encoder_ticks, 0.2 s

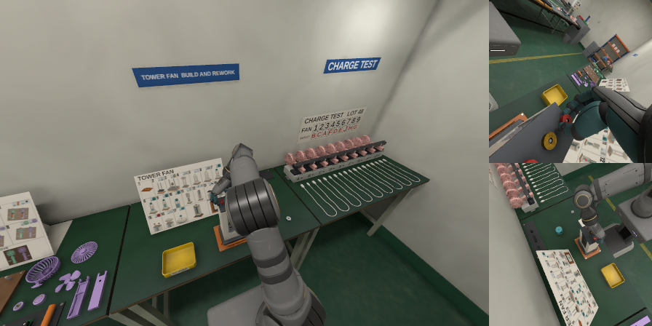R joints -27 27 -42 92 51 88 -126, 455 58 256, 1 -1 -100, -17 99 -1, 13, tips 12 26 104, 19 50 104, 5 52 105. Torso joints 569. Base. Camera 20 128 775, 75 -29 -60, -36 -93 0
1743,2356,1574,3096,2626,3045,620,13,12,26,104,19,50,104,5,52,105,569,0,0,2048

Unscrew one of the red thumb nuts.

1788,2469,1626,2921,2541,3230,399,1,11,38,100,18,45,103,5,45,102,568,0,0,2048
